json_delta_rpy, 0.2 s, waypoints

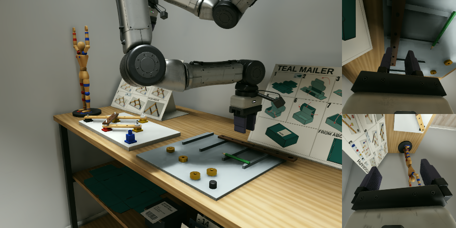R 494 236 396, 14 34 -93, -85 53 6, 94. L 91 -109 82, 0 0 -100, -60 80 0, 33. Camera -702 146 336, 97 -3 -25, -3 -100 -1

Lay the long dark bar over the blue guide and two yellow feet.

{"right": {"position": {"x": 0.1, "y": 0.5, "z": 0.2}, "rotation": {"roll": 0.1, "pitch": -0.1, "yaw": 0.0}}, "left": {"position": {"x": -12.7, "y": -22.6, "z": -6.0}, "rotation": {"roll": 0.0, "pitch": 0.0, "yaw": 2.0}}}
